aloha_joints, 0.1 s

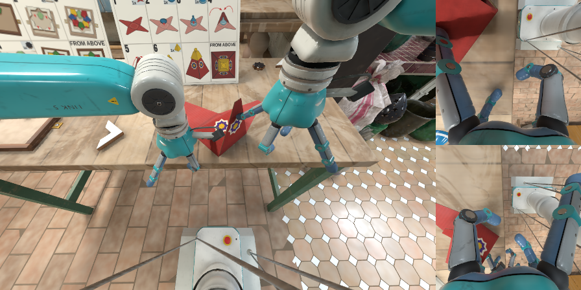R joints 53 33 -72 114 62 -95 -49, 319 -118 927, -5 -6 -100, -71 70 -1, 36, tips 0 -25 111, 96 0 109, 0 25 111, -95 0 109. L joints 44 24 -75 95 -132 84 -56, 335 89 822, -1 3 -100, -70 -71 -1, 36, tips 0 25 111, 98 0 107, 0 -24 111, -95 0 110. Torso joints 577. Base. Head 0 55. Camera 147 0 1160, 57 0 -82, 0 -100 0
[0.774, 0.426, -1.313, 1.666, -2.296, 1.462, -0.980, 0.29, 0.000, 0.025, 0.111, 0.098, 0.000, 0.107, 0.000, -0.024, 0.111, -0.095, 0.000, 0.110, 0.918, 0.585, -1.250, 1.985, 1.078, -1.652, -0.854, 0.29, 0.000, -0.025, 0.111, 0.096, 0.000, 0.109, 0.000, 0.025, 0.111, -0.095, 0.000, 0.109, 0.577, 0.000, 0.000, 0.000, -0.001, 0.959]

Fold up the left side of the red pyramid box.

[0.783, 0.397, -1.324, 1.602, -2.255, 1.494, -1.003, 0.29, 0.000, 0.025, 0.111, 0.065, 0.000, 0.126, 0.000, -0.025, 0.112, -0.097, 0.000, 0.108, 0.910, 0.603, -1.251, 2.014, 1.074, -1.652, -0.845, 0.29, 0.000, -0.025, 0.111, 0.096, 0.000, 0.109, 0.000, 0.025, 0.111, -0.099, 0.000, 0.104, 0.576, 0.000, 0.000, 0.000, -0.003, 0.959]
